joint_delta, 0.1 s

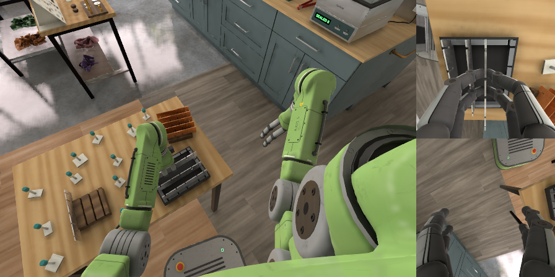R joints 36 -28 83 60 116 153 1, 384 -414 973, 0 0 -100, 19 98 0, 126, tips 18 -74 147, 18 74 147, -18 74 147, -18 -74 147. L joints -24 2 26 78 134 130 -10, 469 24 837, 1 -2 -100, 97 23 1, 0, tips 19 5 146, 18 -7 146, -18 -6 146, -18 6 146. Torso joints 759. Base. Camera 98 -24 1592, 51 -17 -84, -32 -95 0

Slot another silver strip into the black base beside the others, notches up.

L503505477497530459524500t500476485i500534477m500536475r500467477 B500500500
